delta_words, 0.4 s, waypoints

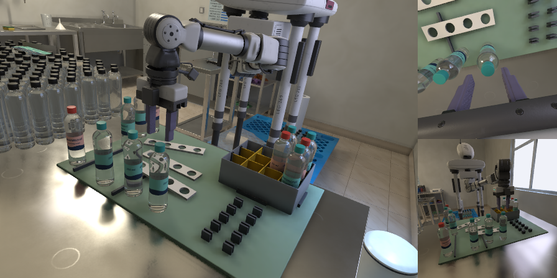R -87 276 592, 0 100 0, 83 0 -55, 47. Base. Camera 513, 5 43 90, 99 -11 0

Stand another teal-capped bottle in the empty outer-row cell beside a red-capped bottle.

R down 39 tipaway 0 close 40 B500500500
